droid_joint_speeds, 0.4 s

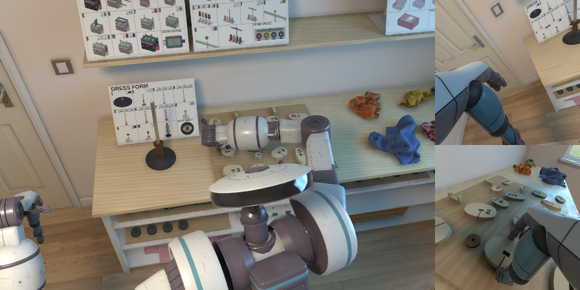R joints 110 35 -98 95 51 -106 161, 799 -227 830, 30 -4 -95, -9 -100 1, 44, tips 21 13 153, 22 101 155, 9 54 82. L joints 27 60 46 120 71 -103 7, 503 597 1106, 0 0 -100, -100 0 0, 119, tips 22 14 152, 30 -130 154, 6 -130 154. Torso joints 411. Base. Camera -305 301 2150, 63 -27 -73, -38 -92 1

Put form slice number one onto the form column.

[0.03, 0.08, -0.04, 0.12, -0.12, 0.15, -0.21, 0.76, 0.000, 0.000, 0.000, 0.000, 0.000, 0.000, 0.000, 0.003, -0.003, 0.00, 0.00, 0.00, 0.00, 0.00, 0.00, 0.00, 0.00, 0.000, 0.000, 0.000, 0.000, 0.000, 0.000, 0.000, 0.000, 0.000, 0.000, 0.000, 0.000, 0.000]
